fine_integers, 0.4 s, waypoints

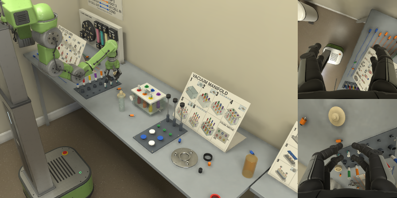R 506 -91 116, 5 11 -99, -94 35 0, 21, tips 18 -18 146, 18 19 146, -18 18 146, -18 -19 147. L 121 687 284, 0 -1 -100, 95 32 0, 126, tips 18 74 147, 18 -74 147, -18 -74 147, -18 74 147. Base. Camera -418 -1652 1204, 51 64 -58, 78 -62 0
50630,-9063,11552,-17326,24935,1037,2079,1837,-1825,14633,1842,1854,14609,-1842,1786,14643,-1842,-1852,14676,12123,68679,28442,18267,25538,-84,12610,1843,7400,14658,1842,-7407,14654,-1842,-7407,14654,-1842,7407,14654,0,0,0

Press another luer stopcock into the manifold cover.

48746,-1113,7311,-17450,25035,955,2140,1837,-1821,14637,1842,1878,14607,-1842,1819,14654,-1842,-1863,14672,12153,68674,28437,18258,25526,-71,12610,1843,7402,14656,1842,-7410,14652,-1842,-7410,14652,-1842,7410,14652,8,3,-1
